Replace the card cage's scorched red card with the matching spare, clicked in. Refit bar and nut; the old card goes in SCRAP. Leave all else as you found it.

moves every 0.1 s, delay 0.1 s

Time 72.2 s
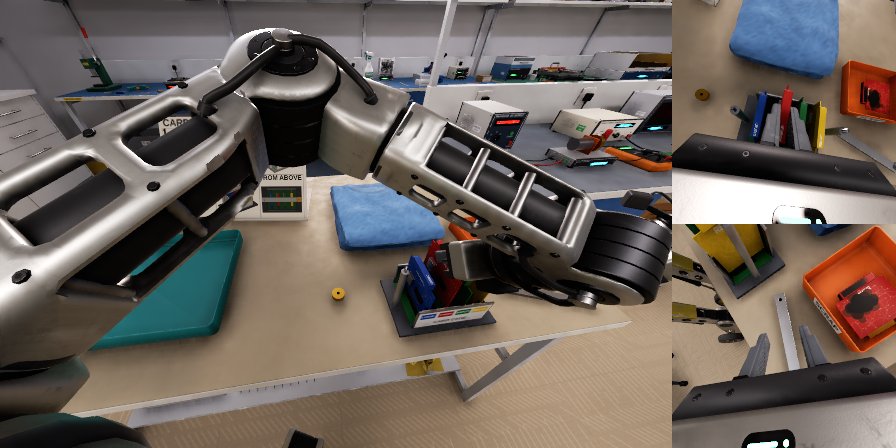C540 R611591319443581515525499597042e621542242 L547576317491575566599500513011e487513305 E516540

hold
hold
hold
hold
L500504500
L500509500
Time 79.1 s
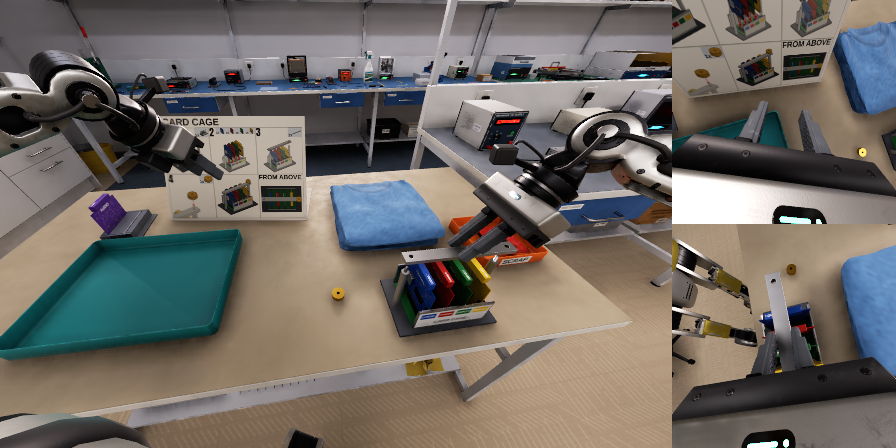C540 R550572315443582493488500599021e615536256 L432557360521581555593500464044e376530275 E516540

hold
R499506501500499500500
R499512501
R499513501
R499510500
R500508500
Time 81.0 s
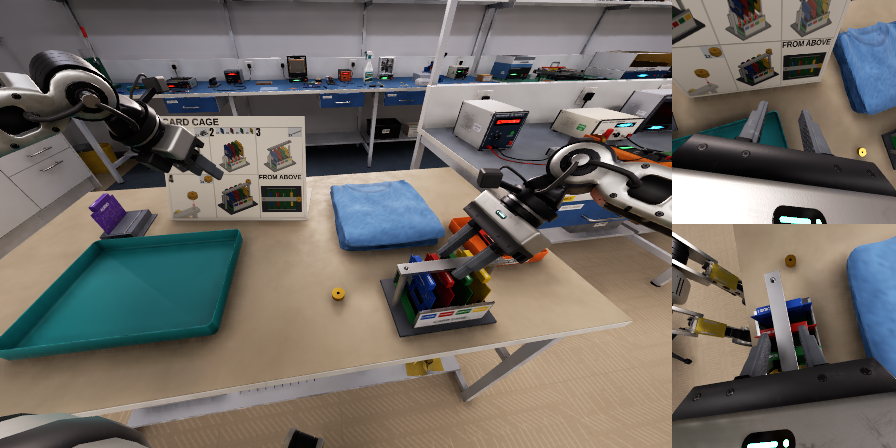C540 R549580316443582492487500599040e615540256 L432557360521581555593500464044e376530275 E516540

R503482500
R500475501500500499500
R491473502500502496500
R477478503500504491500
R462490502500506486500
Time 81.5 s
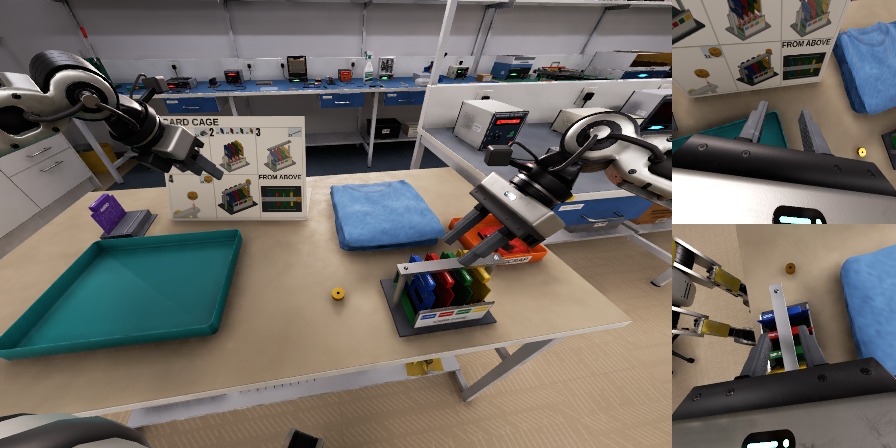C540 R548571316445583493488500599040e614535258 L432557360521581555593500464044e376530275 E516540

R453498502500507484500
R451500503500508483500
R452500503500508483506e456474535
R452499502500508484500e450473532
R452500502500508484500
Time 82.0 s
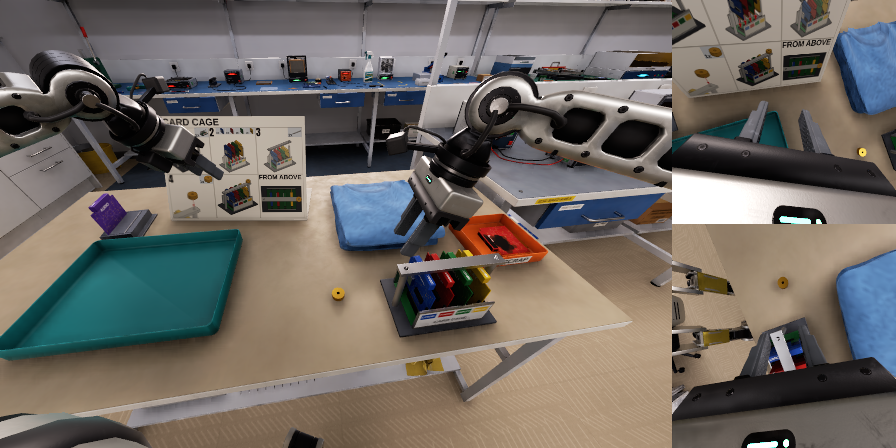C540 R524568318472596498502503600042e597524275 L432557360521581555593500464044e376530275 E516540

R452503502501508484500
R459515502501506486500
R471532501500504490500
R484544501500503495500
R494550501
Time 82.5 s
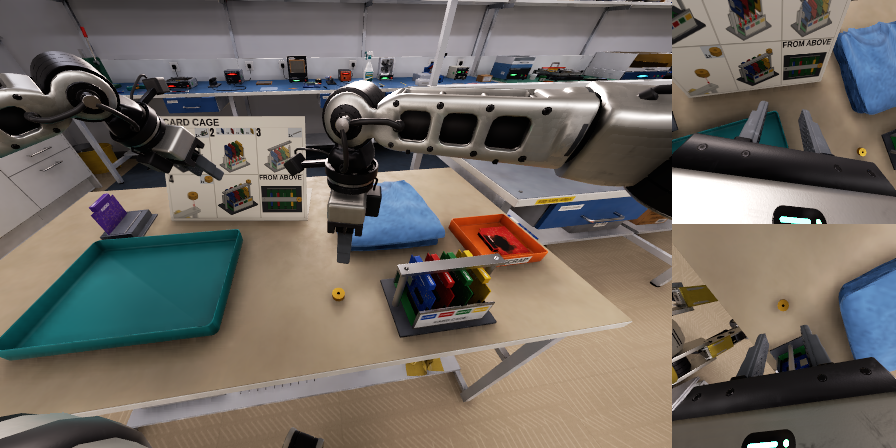C540 R501575319498600500515500599046e567518288 L432557360521581555593500464044e376530275 E516540

R499546500
R500535499
R500521500
R500509500
hold
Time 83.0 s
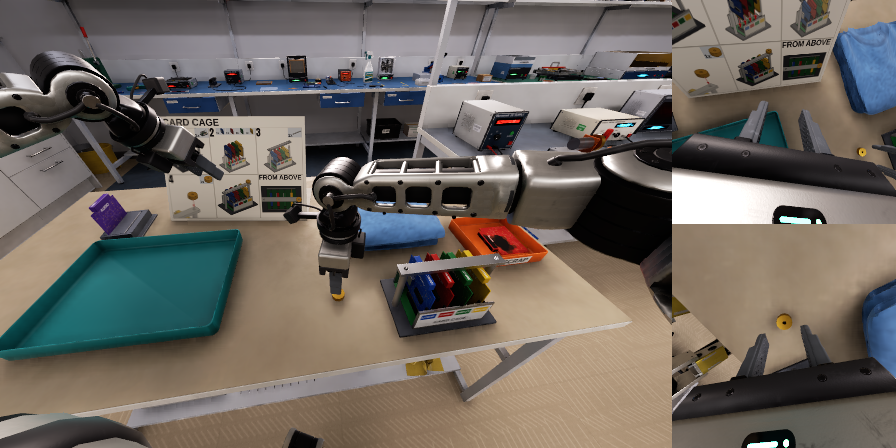C540 R500597319500600500516500599046e564529290 L432557360521581555593500464044e376530275 E516540

hold
hold
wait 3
R501510500
R501520500500500499500
R500525500
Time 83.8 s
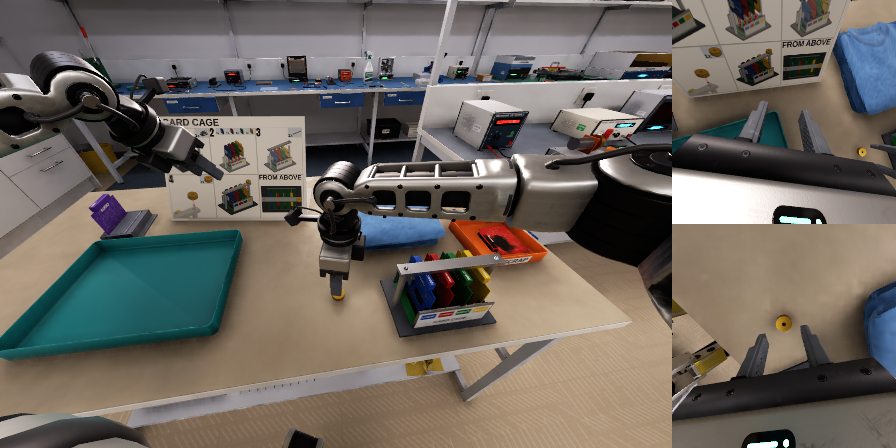C540 R500598319500600500516500599046e565529290 L432557360521581555593500464044e376530275 E516540

R500524500
R500520499
R500514500
R500507500
hold
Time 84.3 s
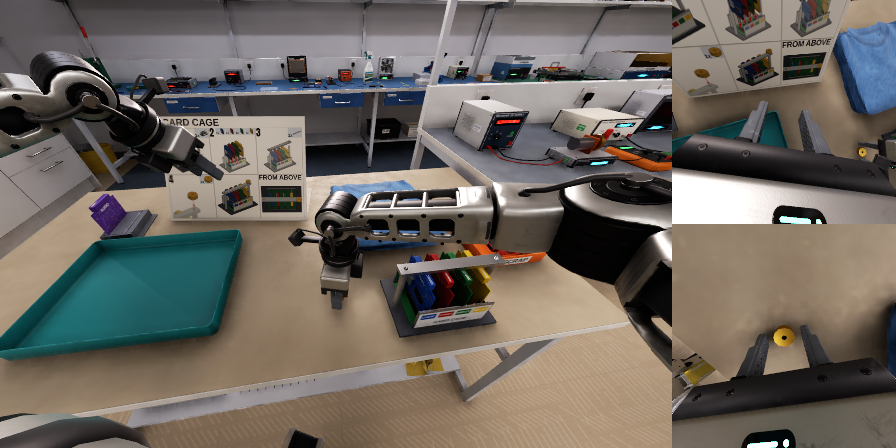C540 R500610319500600500516500599046e563536290 L432557360521581555593500464044e376530275 E516540

R500500500
R500500500499500500460
R500500500499500500460
R499500500500500500466
hold
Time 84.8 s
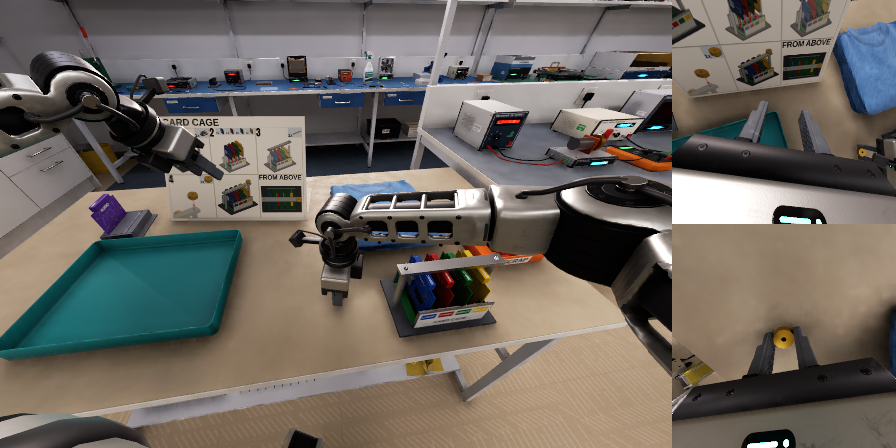C540 R500610319500600500516500599027e563536290 L432557360521581555593500464044e376530275 E516540

R500500500
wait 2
R500487500
R500473500
R500460500
R500452500
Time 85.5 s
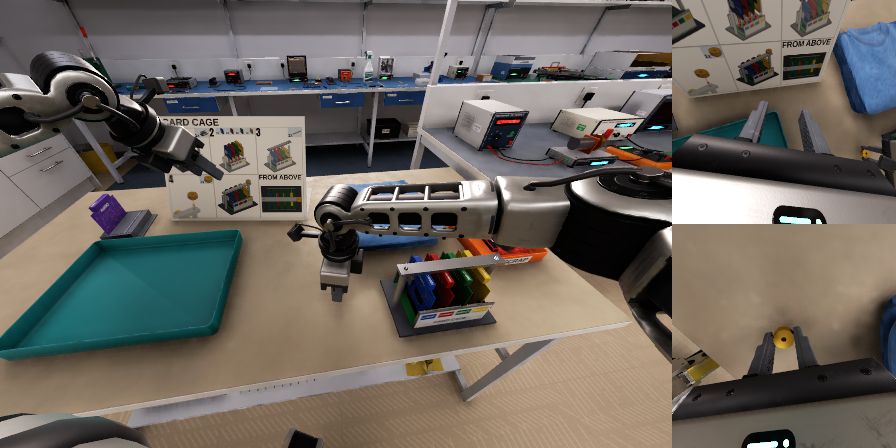C540 R500605319500600500516500599027e564533290 L432557360521581555593500464044e376530275 E516540

R500448500
R502448500
R510453500500495500500
R520460500500490500500
R528474500499486500500
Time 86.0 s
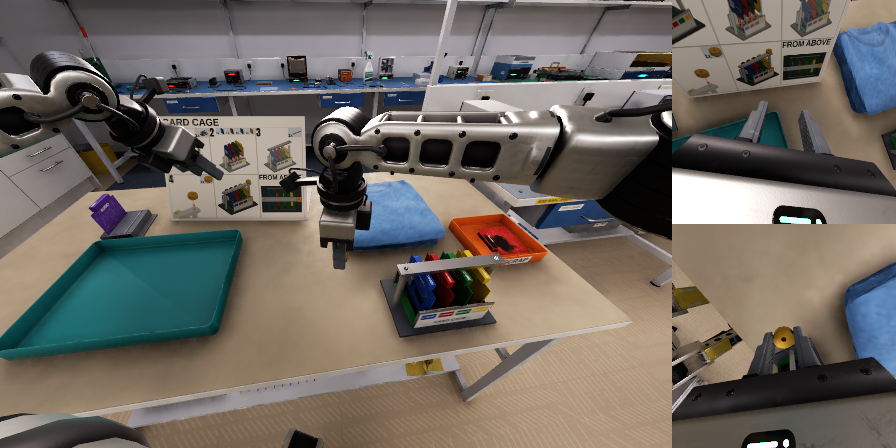C540 R503575319500600500511500599027e569517287 L432557360521581555593500464044e376530275 E516540

R533488501499483500500
R535497501500482500500
R536500500500482500500e529500489
R535501500500482499500
R535501500500482499500
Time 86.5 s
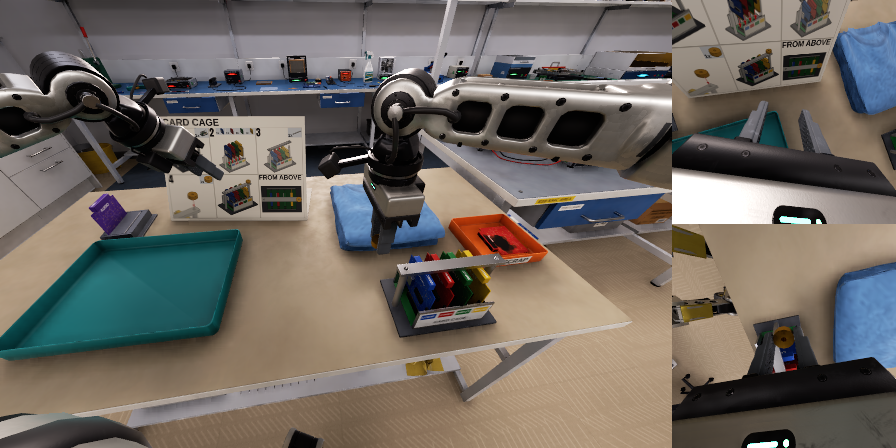C540 R521571319500600500478500598027e585517281 L432557360521581555593500464044e376530275 E516540

R535501500500482500500
R535500500500482500500
R535500500500482500500
R535501500499481500500
R535501500499481499500
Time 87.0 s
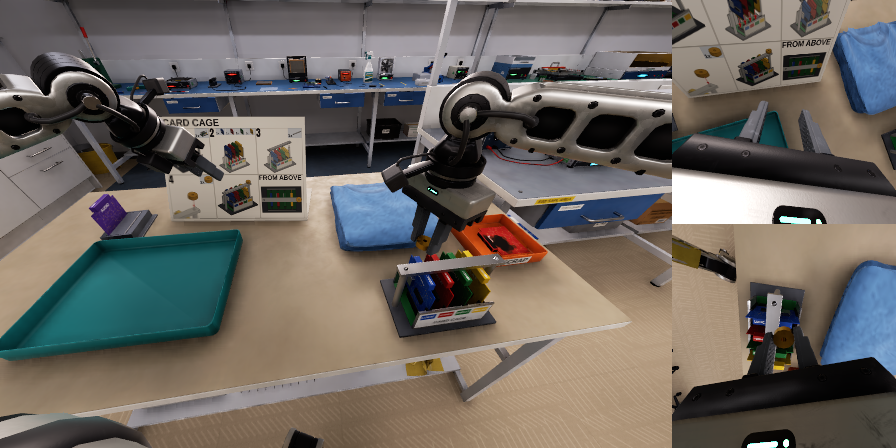C540 R541571319500600500446500584027e599520273 L432557360521581555593500464044e376530275 E516540

R535501501500482499500
R535500500500482500500
R535500500500482500500
R535501500500482500500
R534501500500482500500
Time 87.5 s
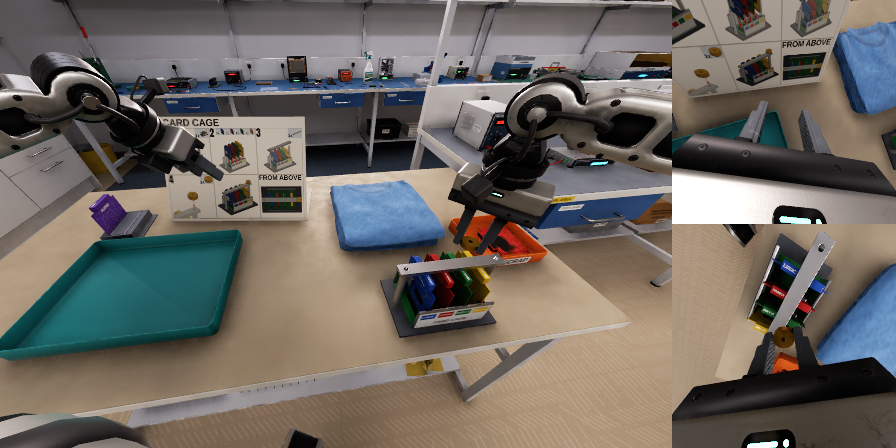C540 R558571319500600500422500563027e607522266 L432557360521581555593500464044e376530275 E516540

R531500500500484500500
R525500500500487499500
R514500500500493499500
Re501497498
R500500500
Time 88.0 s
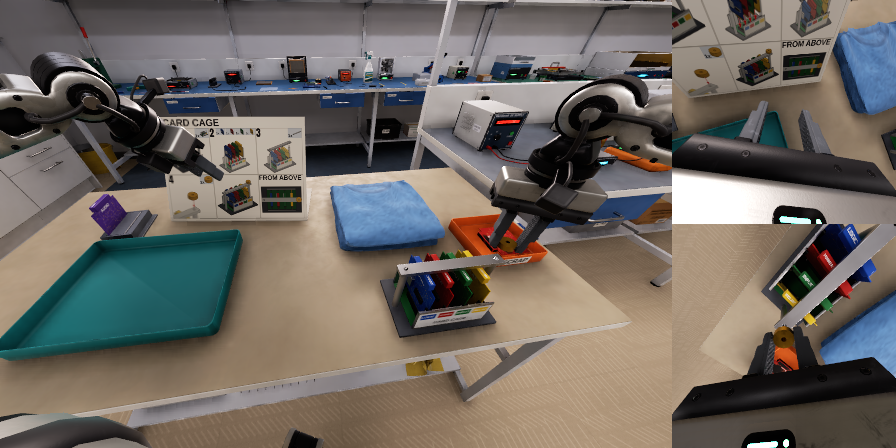C540 R573572319500600500409500541027e612524259 L432557360521581555593500464044e376530275 E516540

hold
hold
hold
hold
R500506501
R500513502500500501500
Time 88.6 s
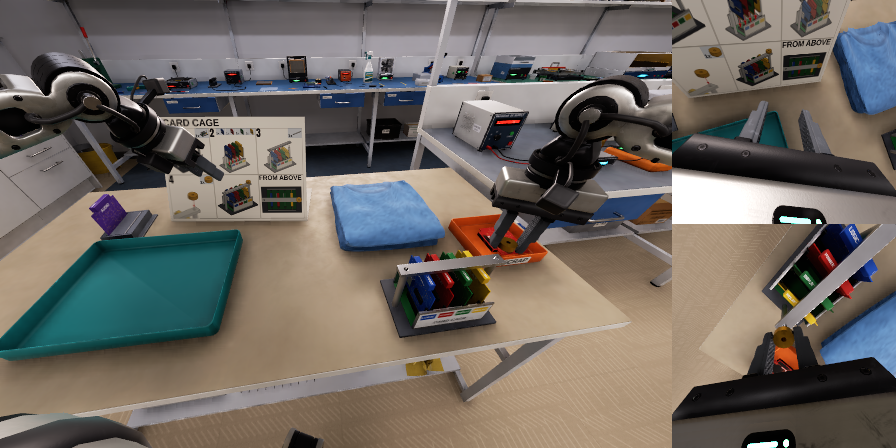C540 R573572319501600500409500541027e612523259 L432557360521581555593500464044e376530275 E516540

R500514501
R500511500
R500508500
R500506500
R500503500
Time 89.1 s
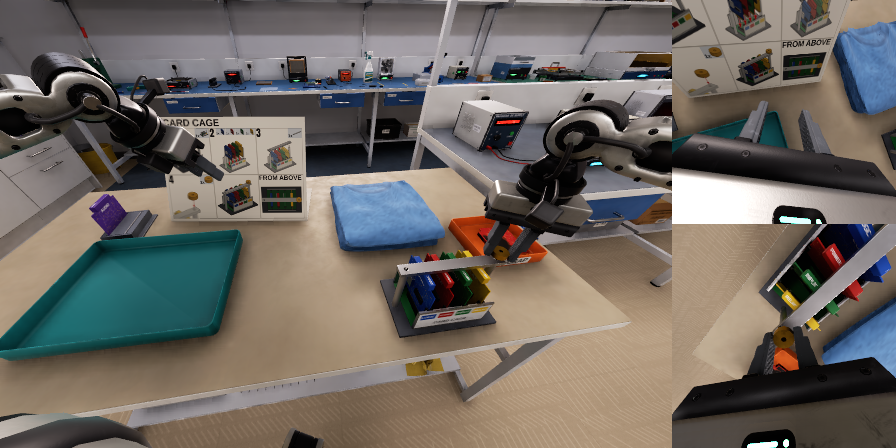C540 R573578319500600500409500541027e613526259 L432557360521581555593500464044e376530275 E516540

R500502500500504500500
R500502500500523500500
R500502500500543500500
R500502500500552500500e501497498
R500502500500555500500
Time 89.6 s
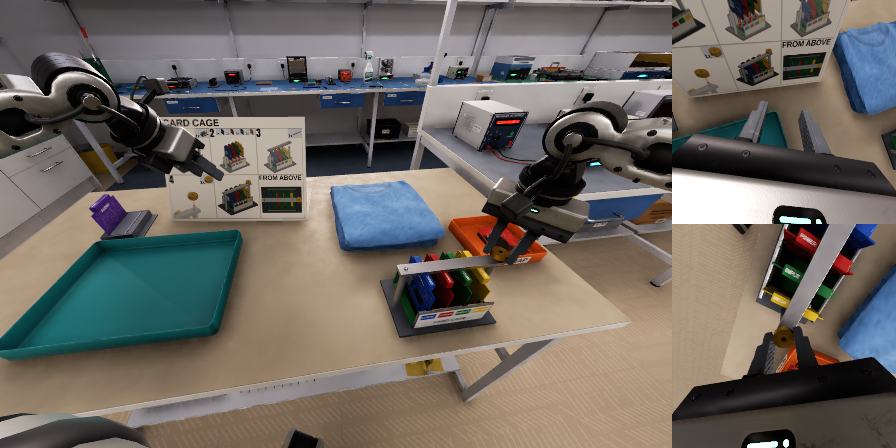C540 R573578319500600500435500576027e613526259 L432557360521581555593500464044e376530275 E516540

R500502500500555500500
R500502500500555500500
R500502500500555500500
R500502500500555500500e500496499
R500502500500555500500
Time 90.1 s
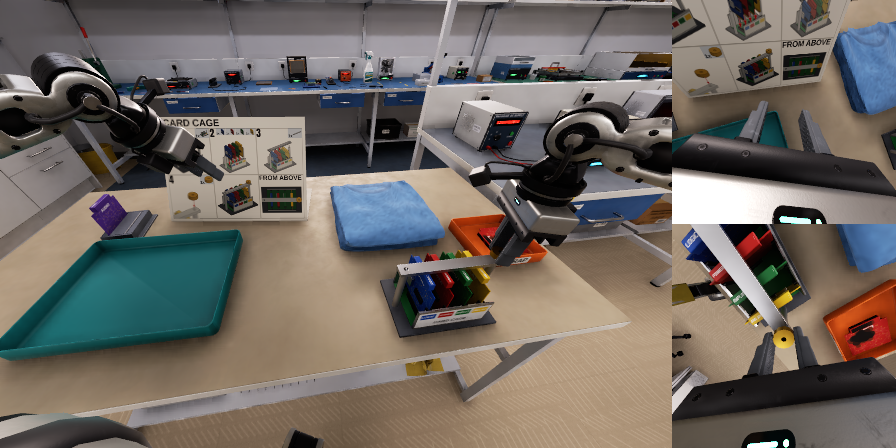C540 R573578319500600500532500595027e613525259 L432557360521581555593500464044e376530275 E516540

R500502500500555500500
R500502500500555500500
R500502500500555500500
R500503500500555500500e498496502
R500503500500555500500
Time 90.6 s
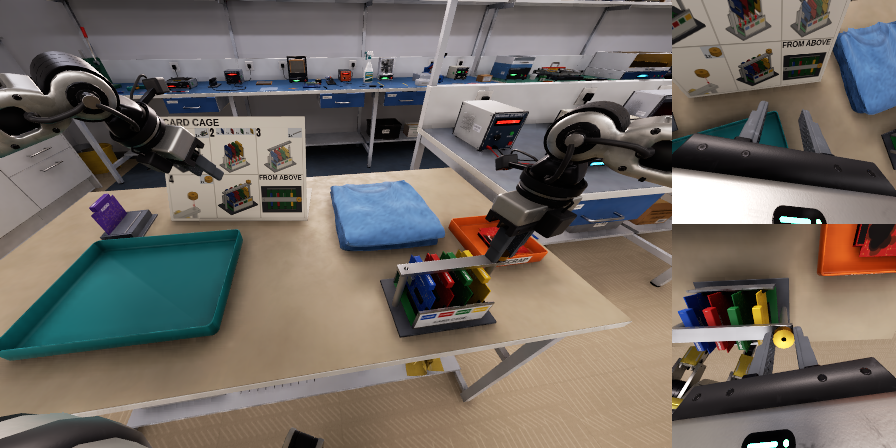C540 R573578319500600500598500522027e613524258 L432557360521581555593500464044e376530275 E516540

R500503501500555500500
R500503501500555500500
R500503501500555500500
R500503501500555500500
R500503501500555500500e499495500
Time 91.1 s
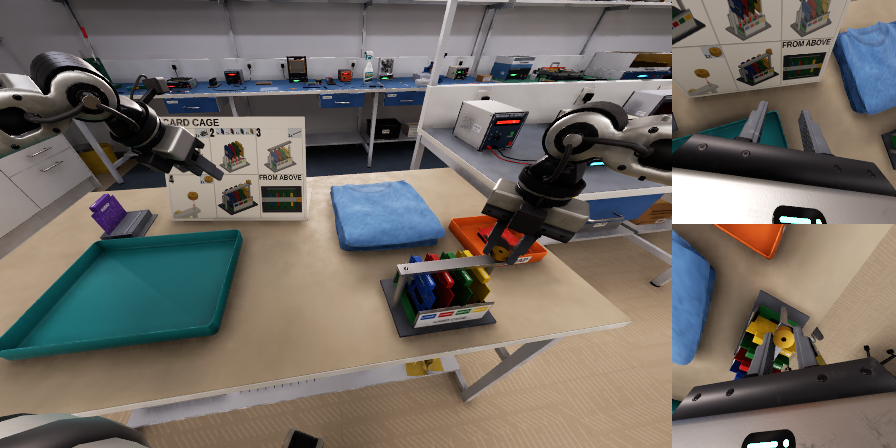C540 R573578319500600500561500421027e612522259 L432557360521581555593500464044e376530275 E516540

R500503501500555500500
R500503501500555500500
R500503501500555500500
R500503501500555500500
R500502501500552500500
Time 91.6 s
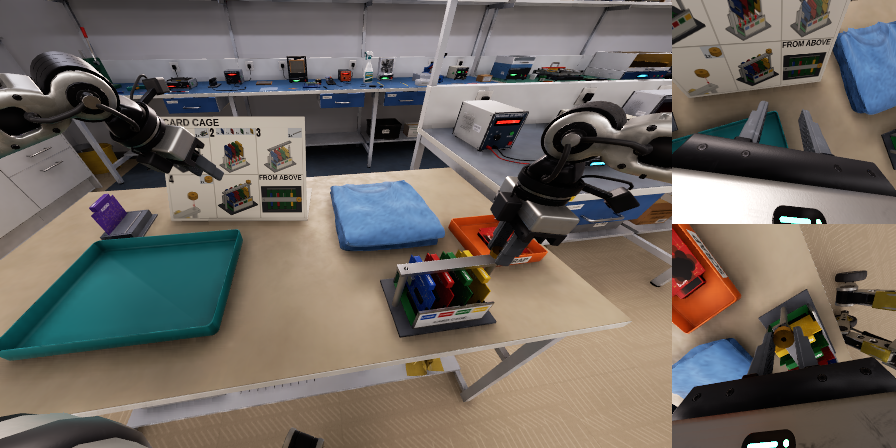C540 R572578319500600500473500404027e612520259 L432557360521581555593500464044e376530275 E516540

R500500501500533500500
R500498500
hold
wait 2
R500499500
R500500500500500500510e499496500
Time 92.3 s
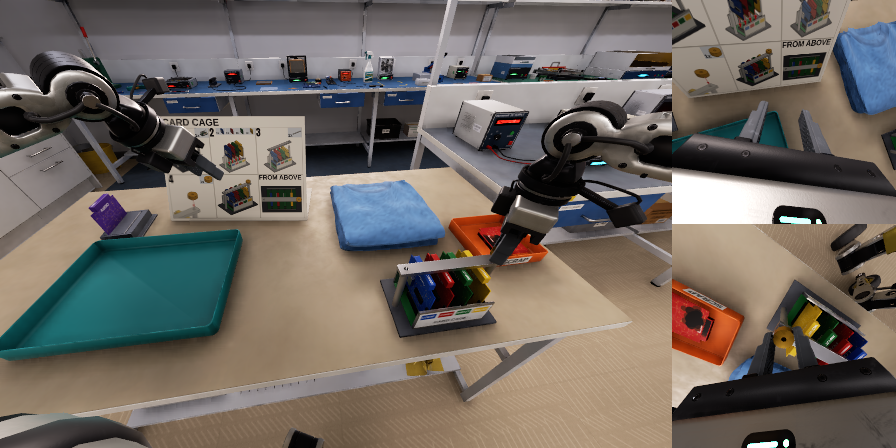C540 R572578319500600500438500421027e612520258 L432557360521581555593500464044e376530275 E516540

R500500500500500500509
R500501500499497500500
R500501500500478500500
R500500500500457500500
R500500499500448500500
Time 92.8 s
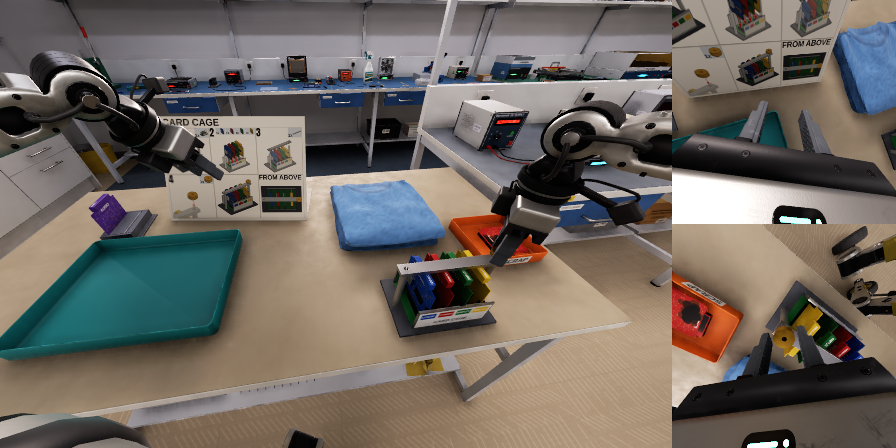C540 R572578319500600500450500413036e612519259 L432557360521581555593500464044e376530275 E516540

R500500500500446500500
R501500500500446500500
R501500500500446500500
R500501500500446500500e500500500
R500501500500446500500
